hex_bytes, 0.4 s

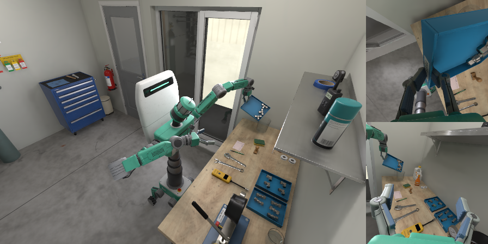R 162 680 797, 94 7 34, 34 -6 -94, 116. L 633 819 1497, 11 99 6, 71 -4 -71, 4. Base. Camera 2036, 0 58 81, 100 0 0

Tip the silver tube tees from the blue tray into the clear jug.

800800800800800800000A828F572D83DBA983EFFF800800800
